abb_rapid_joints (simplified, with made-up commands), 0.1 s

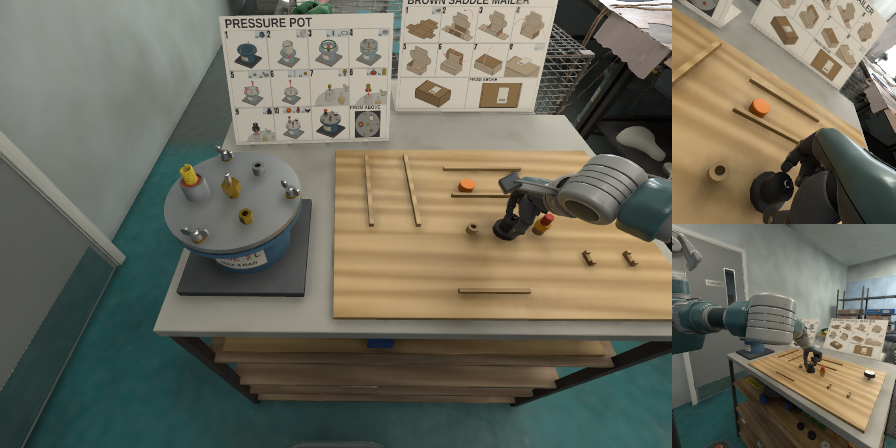R joints 93 79 -107 111 53 -52 59, 523 -360 50, 0 0 -100, 98 -21 0, 27, tips 15 18 124, 15 76 126, 6 43 74, -10 40 66, -22 39 60. Torso joints 656. Base. Head 0 52. Camera 128 -5 540, 62 0 -79, 0 -100 0
MoveAbsJ [92.6,79.4,-107.1,110.8,53.0,-52.3,58.6], v10, fine, tool0;
g_MoveTo 27.2;
Set_thumb [14.7,17.6,124.3];
Set_index [14.7,76.3,125.6];
Set_middle [6.3,43.5,74.0];
Set_ring [-9.8,40.2,65.9];
Set_little [-21.5,39.3,59.6];
Set_torso [655.5];
Set_base [0.0,0.0,0.0];
Set_head [0.0,51.6];

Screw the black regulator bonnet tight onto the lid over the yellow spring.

MoveAbsJ [92.7,79.5,-107.1,110.9,53.0,-52.4,58.6], v10, fine, tool0;
g_MoveTo 25.8;
Set_thumb [14.7,20.1,124.3];
Set_index [14.7,73.2,125.6];
Set_middle [6.3,43.4,73.7];
Set_ring [-9.9,40.2,65.1];
Set_little [-21.3,39.4,59.6];
Set_base [0.0,0.1,0.0];
